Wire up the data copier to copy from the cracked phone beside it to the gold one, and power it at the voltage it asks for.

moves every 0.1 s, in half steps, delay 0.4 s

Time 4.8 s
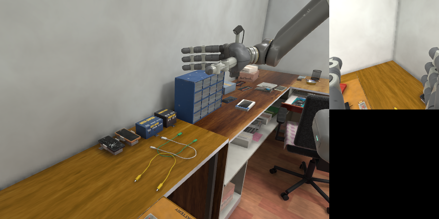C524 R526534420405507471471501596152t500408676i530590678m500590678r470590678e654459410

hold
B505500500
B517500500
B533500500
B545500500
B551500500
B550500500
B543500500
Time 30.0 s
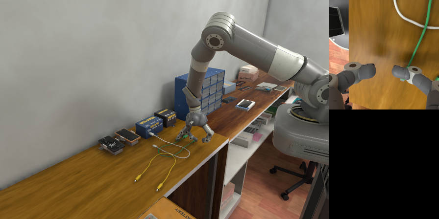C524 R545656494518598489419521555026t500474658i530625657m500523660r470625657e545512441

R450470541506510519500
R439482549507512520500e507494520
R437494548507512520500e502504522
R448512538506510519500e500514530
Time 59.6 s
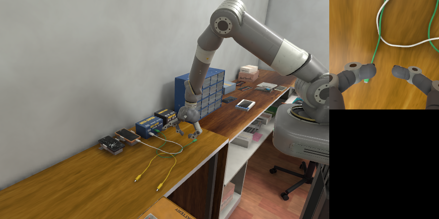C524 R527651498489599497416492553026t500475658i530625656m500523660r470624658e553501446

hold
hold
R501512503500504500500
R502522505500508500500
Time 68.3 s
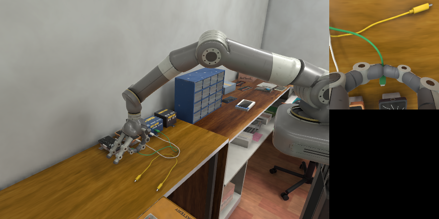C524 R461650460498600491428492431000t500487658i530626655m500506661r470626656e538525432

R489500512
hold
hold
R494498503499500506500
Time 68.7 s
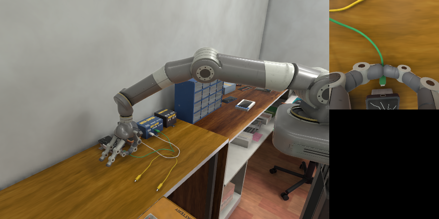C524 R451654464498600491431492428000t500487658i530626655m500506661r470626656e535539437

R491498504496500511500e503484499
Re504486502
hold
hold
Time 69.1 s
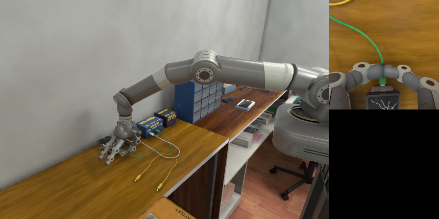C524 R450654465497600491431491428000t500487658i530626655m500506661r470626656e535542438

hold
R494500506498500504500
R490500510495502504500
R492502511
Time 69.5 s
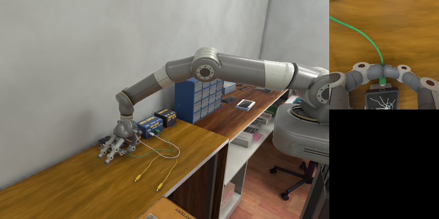C524 R449654465492599489431487429000t500487658i530626655m500506661r470626656e535539439

R493502508
R494498506
R495498504
R494500506
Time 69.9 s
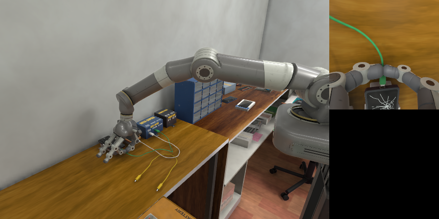C524 R448654467490599487431484429000t500487658i530626655m500506661r470626656e536540440

R494500506
hold
hold
hold
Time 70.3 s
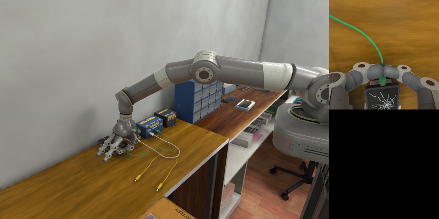C524 R447654467490599487431484429000t500487658i530626655m500506661r470626656e535542442

R497500505
R496500507
R494500506
R493498508
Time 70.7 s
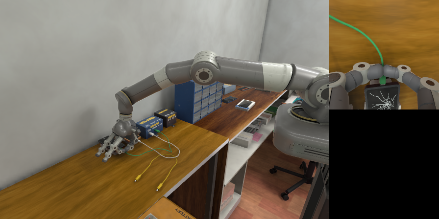C524 R446654468490599487431484430000t500487658i530626655m500506661r470626656e535543442

R491498509
R490498510
R493500508
R493500510
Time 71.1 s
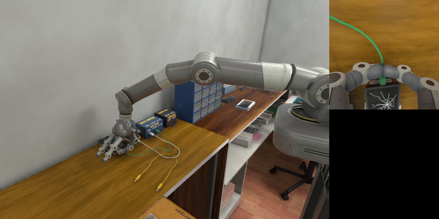C524 R446654468490599487431484430000t500487658i530626655m500506661r470626656e535544442

hold
R490500510
hold
hold
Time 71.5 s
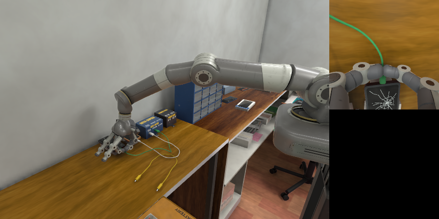C524 R446654468490599487431484430000t500487659i530626655m500506661r470626656e535545443

R494500506
R500500504
R504500502
R504498500
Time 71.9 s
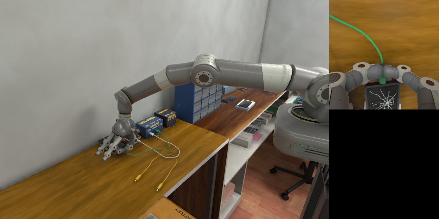C524 R446654468490599487431484430000t500487659i530626655m500506661r470626656e535546443

R504498500
hold
hold
hold
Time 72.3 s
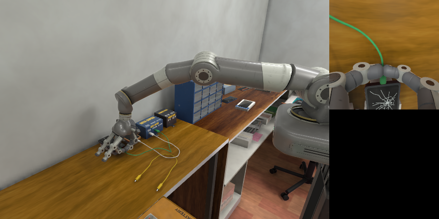C524 R446654469490599487431484430000t500487659i530626655m500506661r470626656e535543443

hold
hold
R503500499
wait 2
Rt500499499i500499501m500506499r500499500
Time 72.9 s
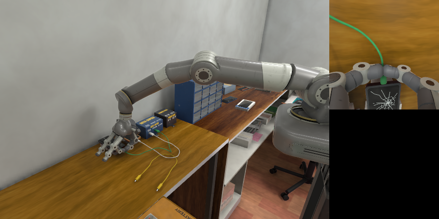C524 R446653469490599487431484429000t500487659i530626655m500506661r470626656e536543442

R500500500t500489501m500516499
Rt500483499m500522499
Rt500486500m500515500r500502498
Rt500493499i500500501m500506500r500503497
Rt500499500m500499501r500503497
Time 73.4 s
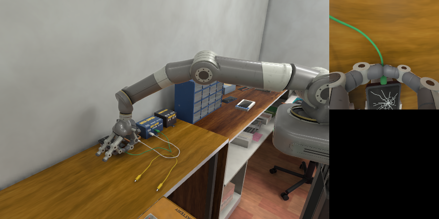C524 R446654469490599487431484429000t500487658i530625656m500508660r470624658e536543443

hold
Rm500499500r500503497
Rr500503497
Rr500503497
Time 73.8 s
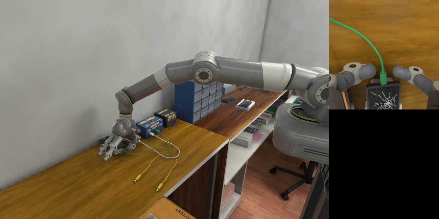C524 R446654468490599487431484429028t500474658i530625656m500525660r470620661e536543442

Rr500503497
Rr500503497
hold
Rr500505496
R502490496r500506495
R508472493
R519464485500496500500r500505496
R529470475500490500500r500505496
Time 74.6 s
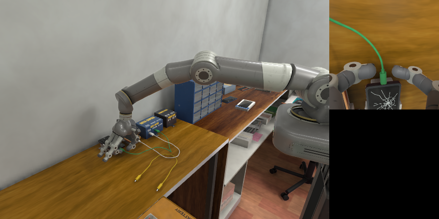C524 R446654468490599487431484429026t500474658i530625657m500524660r470615665e536543442

R530484471501482503500r500505496e506450476
R525494475501470503500r500503497e509464487
R526498473501458503500e510470499
R533498468502452505500r500502498
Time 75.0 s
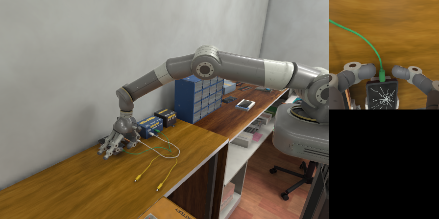C524 R448649467490599487432484429026t500474658i530625657m500524660r470619662e536536441

R544496458501446507500
R553496449500442509500
R555496446500440509500
R556498446500438509500
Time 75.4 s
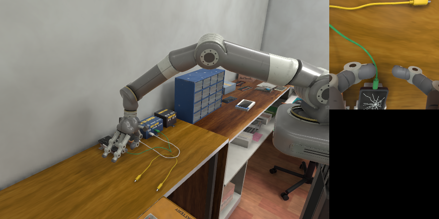C524 R455647461491599486450483415026t500474658i530625657m500524660r470623658e539526438

R553498449500438512500
R545498454500438512500e521468511
R544500456500440512500
R549508452499442511500
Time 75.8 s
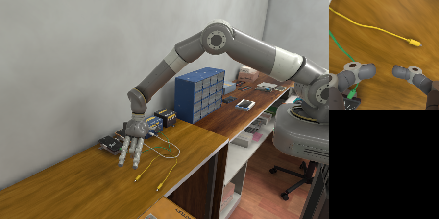C524 R467646448491598482499482402026t500474658i530625657m500524660r470625657e545512440

R553514449499444511500e520486543
R553520449500448512500e519494553
R548520453499454511500e514502549
R541520458500458509500e512510545
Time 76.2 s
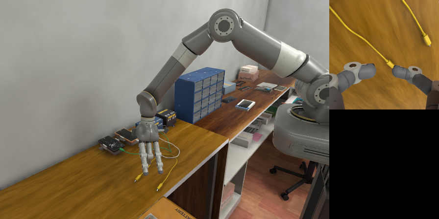C524 R476646439491597479541484410026t500474658i530625657m500524660r470625657e549506442

R533518468500462509500e509514541
R527514476499470506500e506512535
R518510484498480504500
R507504492499492502500
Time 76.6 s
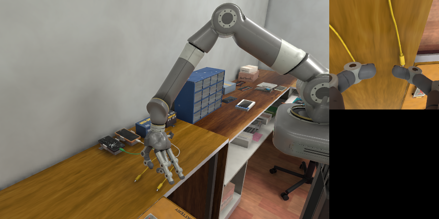C524 R488650428491597475574490434026t500474658i530625657m500524660r470625657e553504451

hold
hold
hold
R504512502
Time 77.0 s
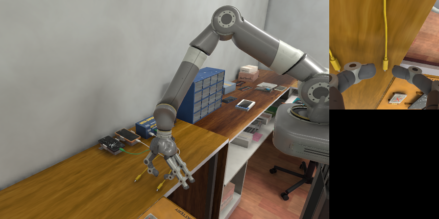C524 R494653422492596473588494454026t500474658i530625657m500524660r470625657e554507459

R506524501498500499500e496520516
R507528499e495526522
R506526501e496526520
R504522502e496522516
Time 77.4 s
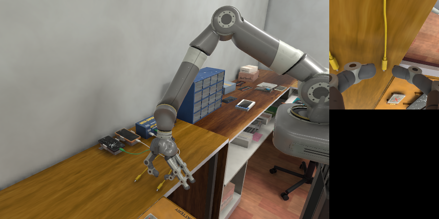C524 R494653422492596473588494454026t500474658i530625657m500524660r470625657e554507459

R500518500e496518511
hold
R500504500
hold
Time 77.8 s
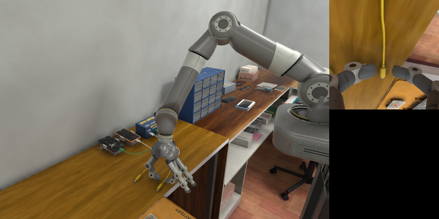C524 R495659422493596472588493454026t500474658i530625657m500524660r470625657e553513463

hold
Rt500504500m500496500
Rt500505500m500495500
hold
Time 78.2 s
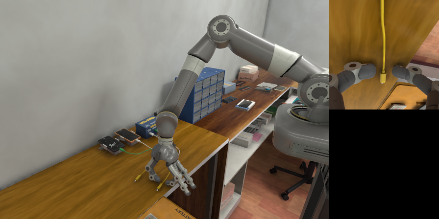C524 R495661422493596473588494454026t500474658i530625657m500524660r470625657e552514464

Rt500504500m500495500
Rt500503500m500495500
Rt500503500m500495500
Rt500503500m500495500
Rt500504500m500495500
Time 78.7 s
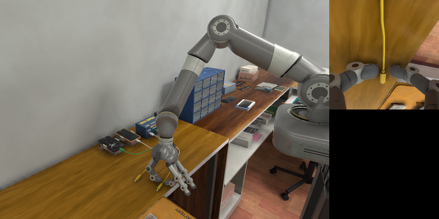C524 R495661422493596473588494454017t500479658i530625657m500519660r470625657e552514463

Rt500504500m500495500
Rt500504500m500495500
Rt500504500m500495500
Rt500505500
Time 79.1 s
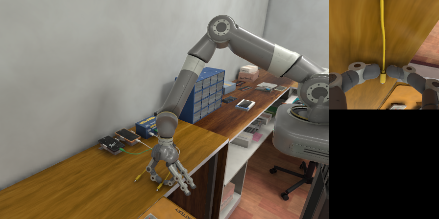C524 R495661422493596473588494454009t500481658i530625657m500513660r470625657e552514463

Rt500505500m500498500
Rt500505500m500495500
Rt500505500
Rt500505499m500498499
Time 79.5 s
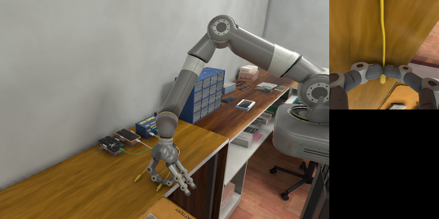C524 R495661422493596473588494454000t500486658i530625657m500508660r470625657e552514463

Rt500507496i500498502m500490494r500497502
R500498500t500512491i500494505m500481487r500493506
R503490499t500516488i500493506m500474481r500493506
R500480500t500515489i500492506m500476483r500492506
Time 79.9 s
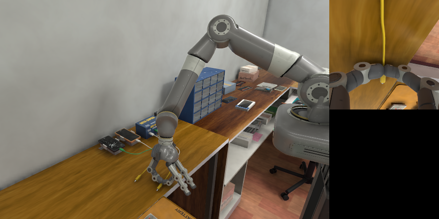C524 R495661422493596473588494454000t500488660i530625657m500507662r470625657e552514463

R500472500t500511492i500492506m500481488r500492506
R500466500t500508495i500492506m500486492r500492506
R500464500i500492505r500492505
R501478498t500508494i500492505r500492505
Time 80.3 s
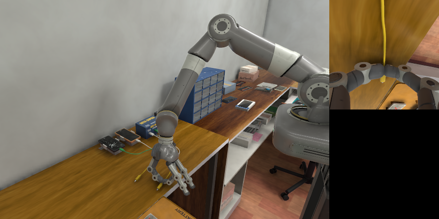C524 R495659422493596473588494454000t500489659i530618662m500507661r470617663e553512464

R500492500i500492505r500492505
Ri500492505r500492505
Ri500492505r500492504
Ri500494503
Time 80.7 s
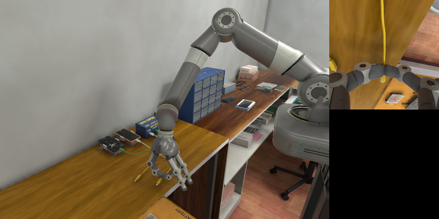C524 R495652422492596473588494454000t500489659i530608669m500507661r470607670e556508463

Ri500513492r500514491
Ri500514491r500514492
Ri500514491r500514491
Ri500512491r500513490
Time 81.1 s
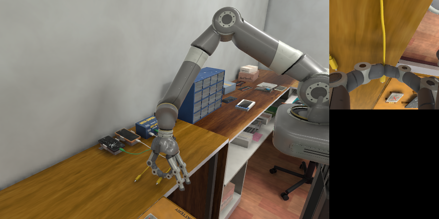C524 R495652422493596473588494454000t500489659i530600674m500507661r470599674e556508463

Ri500513490r500513490
Ri500511491
Rr500506495
Ri500503497r500503497
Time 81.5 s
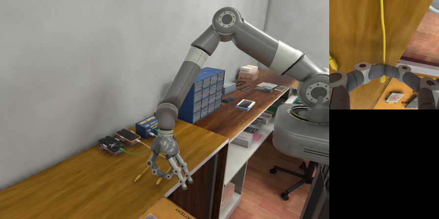C524 R495652422493596473588493454000t500489659i530615665m500507661r470614665e556508464

hold
Ri500502498
hold
hold
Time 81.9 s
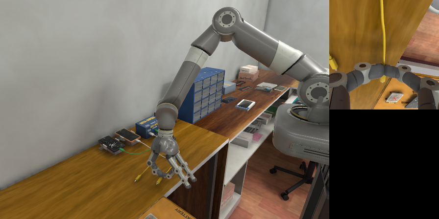C524 R495652422493596473588493454000t500489659i530626656m500507661r470625657e556508464

R499480493501506498500
R496456486501514498500
R495432479504520497500
R494420474504524497500
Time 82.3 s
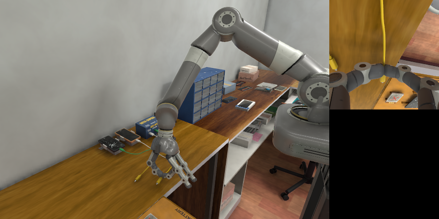C524 R495652422493596473588493454000t500489659i530626656m500507661r470626655e556508464

R492410473504528497500
R492406473505530496500
R495402477505530496500
R496404486504532497500e547440446
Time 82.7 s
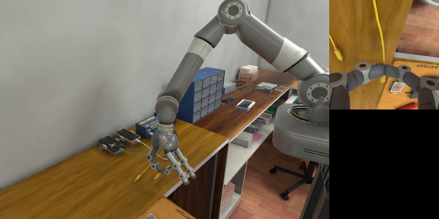C524 R494641418491596475582493443000t500489659i530626655m500507661r470626655e559500459

R502414517504540497500
R512430550504546497500
R520462577504546497500
R524490590503542499500
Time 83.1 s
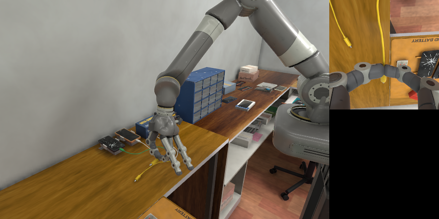C524 R492620413488597481566494425000t500489659i530626655m500507661r470626655e568486447

R525508596503536499500
R524514597503530499500
R525516596502530501500
R525516596504530502500
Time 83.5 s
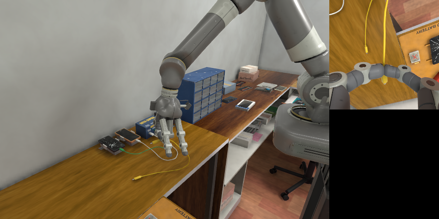C524 R496608425483598488537495407000t500489659i530626655m500507661r470626655e580475441

R525518596503532504500
R522520594503536504500
R522528594503536504500
R521534591501532503500
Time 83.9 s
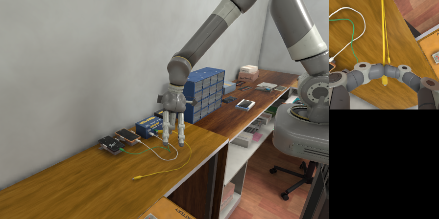C524 R501611447481598494513496401000t500489659i530626655m500507661r470626655e584473445

R518540589500530504500
R514546587502528505500
R511552584502526505500
R509556580500524504500
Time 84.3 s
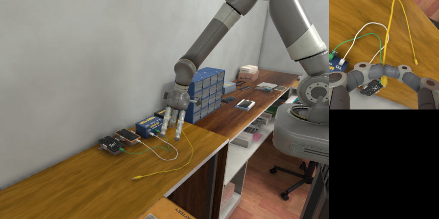C524 R506616468478597501486498401000t500489659i530626655m500507661r470626655e585474449

R509560580500528504500
R506564576501532507500
R504566573501532507500
R502568567501528507500
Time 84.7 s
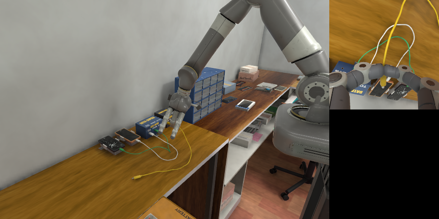C524 R509629490475597506464496407000t500489659i530626655m500507661r470626655e580482462

R494566561500526509500
R486562554500524509500
R475544546502514505500
R466524538
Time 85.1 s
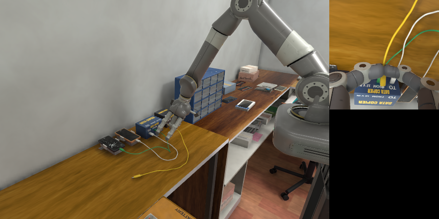C524 R510641504473596511445494417000t500489659i530626655m500507661r470626655e576490469

R466508529
R475504521500500500500
R487500511
Re494502494
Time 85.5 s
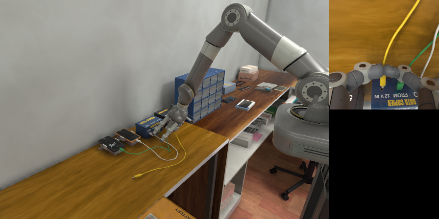C524 R505653517470594515434491425000t500489659i530626655m500507661r470626655e569504478

hold
hold
hold
R500500500493500501500
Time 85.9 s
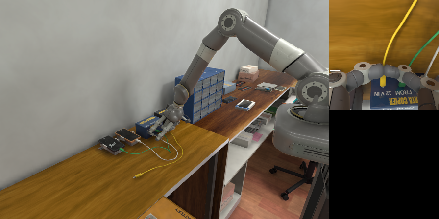C524 R502654520471595514434491425000t500489659i530626655m500507661r470626655e568507479

R497500501486500501500
R499500506484500500500
R500498504484498500500
R499498502483498502500
